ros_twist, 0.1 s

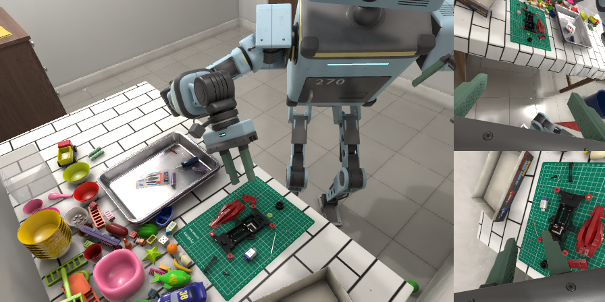R 576 -319 170, 56 31 -77, -20 -85 -49, 34. L 400 124 262, 25 -75 -61, -83 -49 27, 110. Camera 1036 -285 691, -72 -10 -69, -8 99 -6

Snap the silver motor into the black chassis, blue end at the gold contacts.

right_twist: {linear: {x: 0.137, y: 0.031, z: -0.157}, angular: {x: -0.69, y: 0.44, z: -0.72}}
right_gripper: {position: 0.034}
left_twist: {linear: {x: 0.000, y: 0.001, z: 0.000}, angular: {x: 0.00, y: 0.00, z: 0.00}}
left_gripper: {position: 0.110}
